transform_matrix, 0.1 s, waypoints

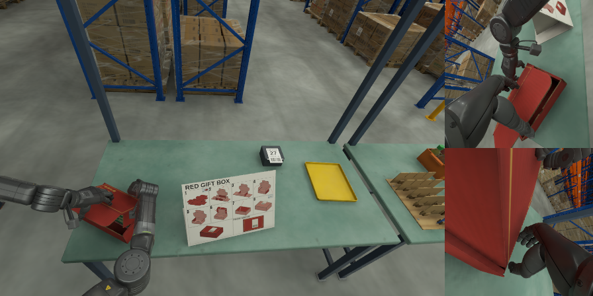R 663 -125 69, 36 -4 -93, 13 99 0, 49, tips 15 15 124, 21 79 125, 4 79 125, -12 80 122, -27 81 110. L 489 -54 194, 0 20 -98, -88 47 9, 96, tips 15 13 123, 20 -97 126, 4 -106 125, -13 -107 122, -28 -104 102. Base. Camera 196 -574 1014, 69 13 -71, 28 -96 9
right matrix: -0.925 0.130 0.357 0.663 0.123 0.991 -0.043 -0.125 -0.359 0.004 -0.933 0.069; gripper: 0.049; thumb: 0.015 0.015 0.124; index: 0.021 0.079 0.125; middle: 0.004 0.079 0.125; ring: -0.012 0.080 0.122; little: -0.027 0.081 0.110
left matrix: -0.475 -0.880 0.004 0.489 -0.861 0.466 0.204 -0.054 -0.182 0.094 -0.979 0.194; gripper: 0.096; thumb: 0.015 0.013 0.123; index: 0.020 -0.097 0.126; middle: 0.004 -0.106 0.125; ring: -0.013 -0.107 0.122; little: -0.028 -0.104 0.102
base: 0.000 0.000 0.000

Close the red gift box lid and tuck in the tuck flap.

right matrix: -0.928 0.133 0.349 0.662 0.126 0.991 -0.043 -0.122 -0.352 0.004 -0.936 0.069; gripper: 0.050; middle: 0.004 0.080 0.125
left matrix: -0.482 -0.876 0.008 0.489 -0.857 0.473 0.207 -0.054 -0.185 0.092 -0.978 0.194; index: 0.021 -0.094 0.127; ring: -0.013 -0.106 0.122; little: -0.028 -0.105 0.102
base: -0.001 0.000 0.000
